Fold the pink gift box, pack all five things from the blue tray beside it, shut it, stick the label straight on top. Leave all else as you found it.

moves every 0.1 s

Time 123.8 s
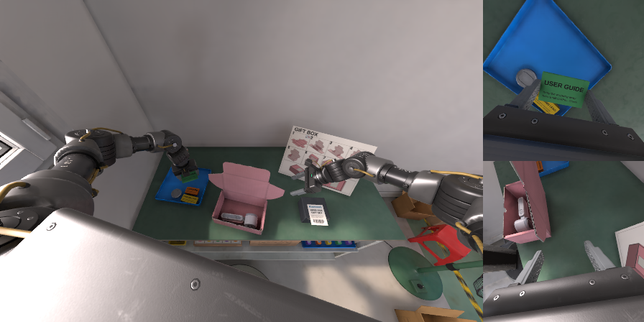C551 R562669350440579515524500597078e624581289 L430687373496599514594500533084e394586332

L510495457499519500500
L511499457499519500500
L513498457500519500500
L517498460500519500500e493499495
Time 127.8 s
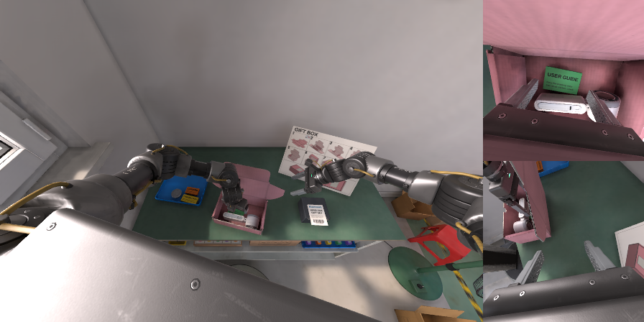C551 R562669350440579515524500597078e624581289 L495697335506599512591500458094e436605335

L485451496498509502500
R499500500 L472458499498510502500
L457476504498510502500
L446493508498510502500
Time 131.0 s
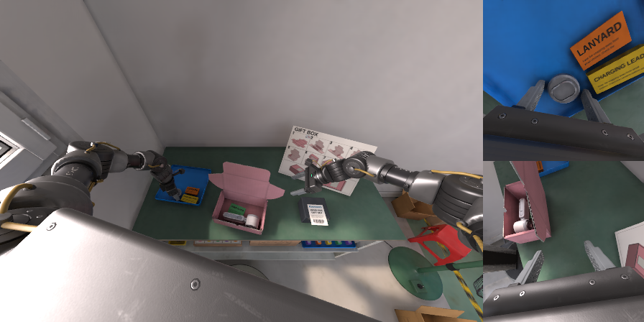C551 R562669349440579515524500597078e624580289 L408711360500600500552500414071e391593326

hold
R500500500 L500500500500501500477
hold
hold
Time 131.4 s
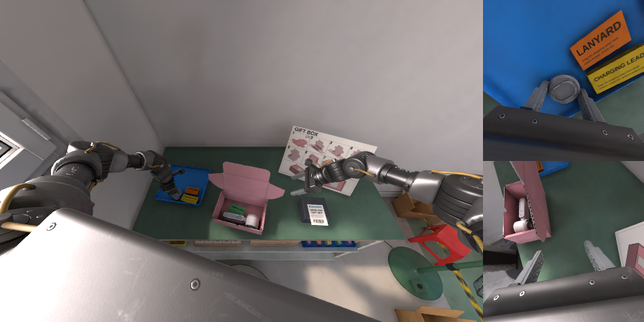C551 R562669350440579515524500597078e624581289 L408711360500600500551500414057e391593326

hold
L500494500
L500485500
L501472499
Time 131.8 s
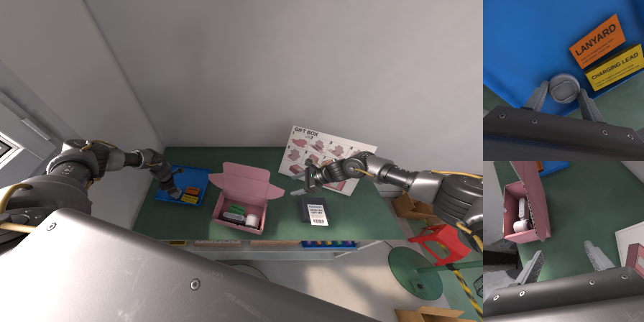C551 R562669349440579515524500597078e624581288 L408708360500600500551500414056e389591326

L503461498e481472499
L511456495500496499500e482471499
L522458488500489499500
L534469481499483500500
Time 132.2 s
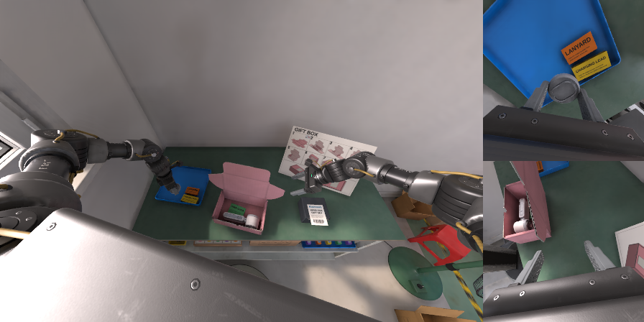C551 R562669350440579515524500597078e624581289 L414690357500600501559500420056e382581325

L543481478499482500500
L548491477499482500500
L550496477499481500500
L550498479500485500500e525510515
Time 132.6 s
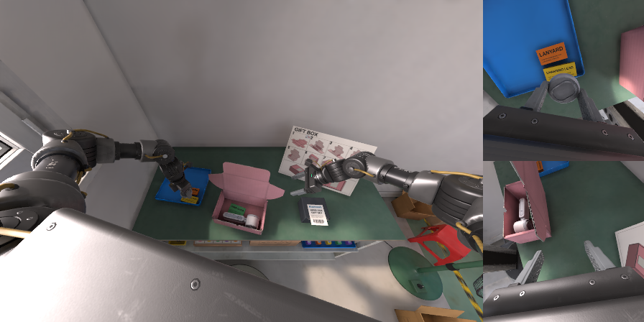C551 R562669349440579515524500597078e624581289 L434686348500600500578500438056e385583327

L552498482
R500500500 L553499486
L554500489
L554500491499500500500
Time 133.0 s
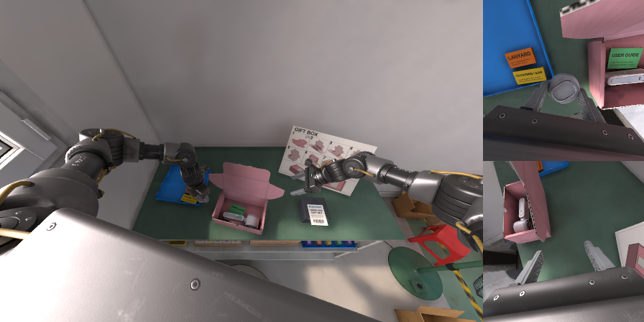C551 R562669350440579515524500597078e624581289 L455686343500600500580500440056e400588334

L554499491
L554499491
L554500491e551509512
L553501492500497500500e551508509
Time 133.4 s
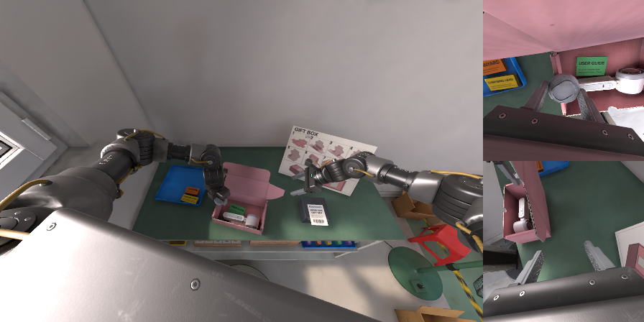C551 R562669350440579515524500597078e624581289 L478686339500600500581500441056e419592340

L550503492500492500500e549509504
L544504492500490500500
L534505493
L520504495
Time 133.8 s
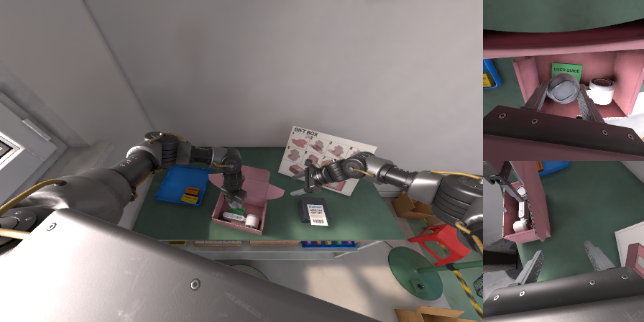C551 R562669350440579515524500597078e623581289 L493688336500600499586500449056e437596340

L508502497
hold
hold
hold
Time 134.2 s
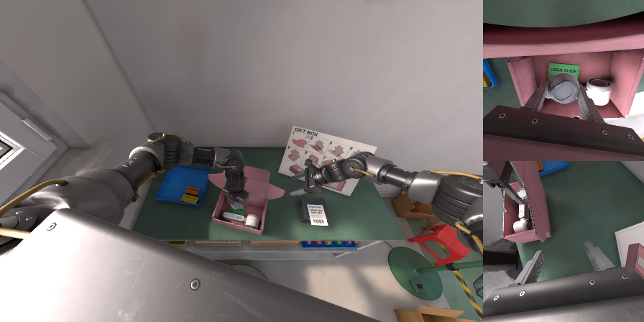C551 R562669350440579515524500597078e624581289 L495688336500600500586500449056e439597340

L500509501500496500500
L500519502500492500500
L500530502501490500500
L500534502501491500500
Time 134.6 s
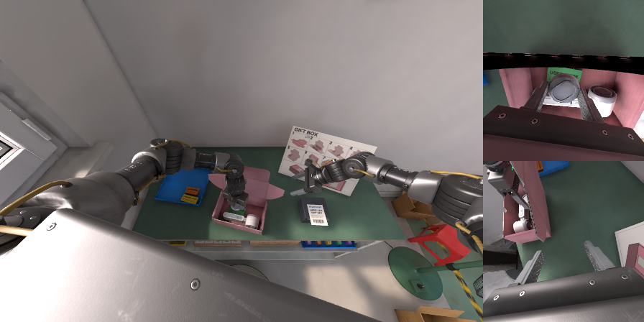C551 R562669350440579515524500597078e624581289 L495697336500600500591500459056e440601338

L500534501501494500500
L499528501
L499520500
L500513500500500499514e503504498
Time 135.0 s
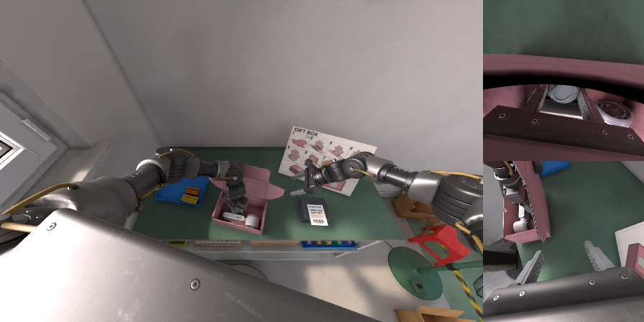C551 R562669350440579515524500597078e624581289 L495708337500600500592500462056e442607334

L500506499500500499510
L501501500
L500500500
L500498500
